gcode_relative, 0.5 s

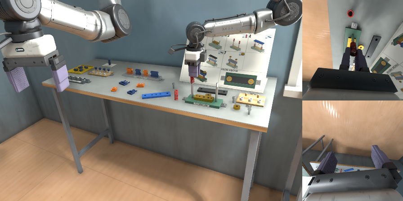R 547 -257 1118, 0 0 -100, 0 -100 0, 94. L 32 87 938, -1 -1 -100, -94 34 0, 16. Base. Camera 968 80 1304, -87 -18 -47, -16 98 -8

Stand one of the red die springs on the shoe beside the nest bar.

T2 G91 G1 X-0.1 Y-0.4 Z-62.1 A0.0 B0.0 C0.0 S8.6
